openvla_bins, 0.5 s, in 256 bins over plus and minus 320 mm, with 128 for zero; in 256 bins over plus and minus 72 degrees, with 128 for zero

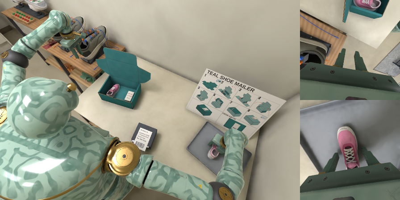R 385 282 785, 0 52 86, 75 56 -34, 72. L -444 -283 840, -2 53 85, -31 80 -50, 28. Base. Camera 840, 1 -52 -85

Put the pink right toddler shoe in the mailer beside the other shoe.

128 128 128 128 128 128 89 128 128 128 128 128 128 66 128 128 128
